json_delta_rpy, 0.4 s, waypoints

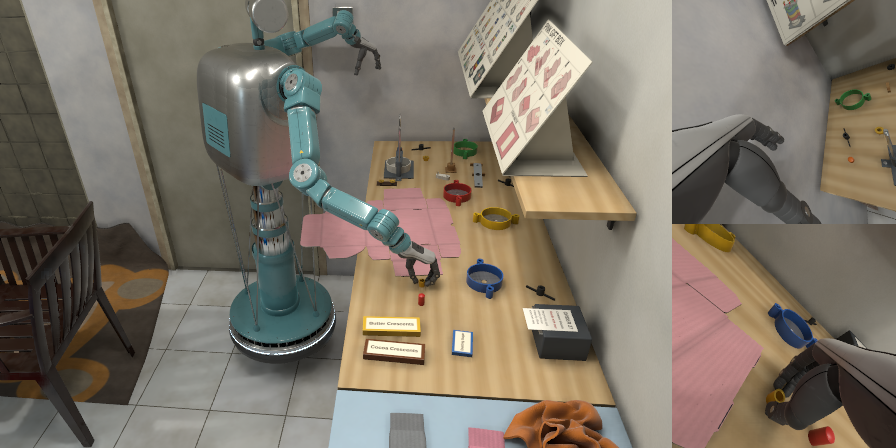R 61 -767 21, 2 -3 -100, 70 -71 4, 18, tips 15 29 124, 21 63 125, 4 62 126. L 552 37 371, 0 0 -100, -100 0 0, 96, tips 15 12 123, 21 -106 124, 4 -106 125. Base. Camera -853 -1611 988, 50 69 -53, 79 -61 -5

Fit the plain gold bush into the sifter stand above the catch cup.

{"right": {"position": {"x": -0.1, "y": 0.1, "z": 0.0}, "grip": 0.00, "thumb": {"thumb_x": 0.1, "thumb_y": 2.8, "thumb_z": 0.2}, "index": {"index_x": 0.0, "index_y": -3.7, "index_z": 0.2}, "middle": {"middle_x": 0.0, "middle_y": -4.5, "middle_z": 0.2}}, "base": {"forward": 0.0, "left": -0.1, "turn_left": 0.0}}
